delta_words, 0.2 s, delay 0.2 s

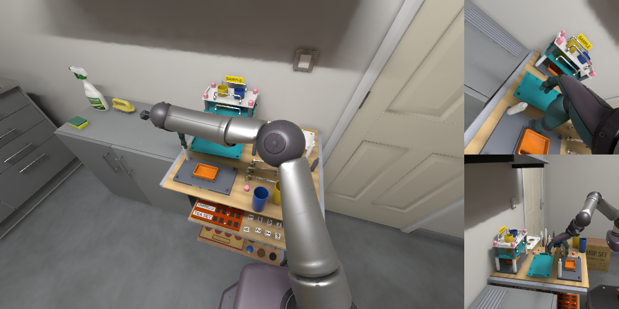R -175 530 560, 3 100 3, 29 -4 96, 73, tips 15 2 124, 23 90 125, 6 91 125, -10 40 64, -22 40 58. Base. Camera 1517, 0 75 66, 100 0 0

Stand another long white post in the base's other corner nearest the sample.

R right 119 up 4 away 15 tipaway 0 open 1t500500500i500500500m500500500r500500501l501500502 B500500500
